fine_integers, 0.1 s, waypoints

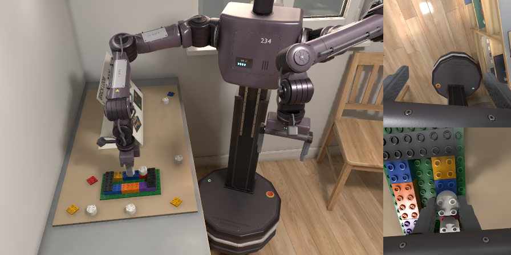R 484 -380 857, 0 0 -100, -91 -41 0, 30. L 508 142 1114, 0 0 -100, 0 -100 0, 110. Base. Camera 1220 87 1730, -75 -23 -62, -29 96 0
48449,-38008,85674,26323,-17113,15,3030,50829,14226,111364,-31405,-2,38,11000,0,0,0

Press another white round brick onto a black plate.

48425,-37977,84709,26327,-17113,4,100,50872,14204,111358,-31412,-3,27,11000,0,5,-1
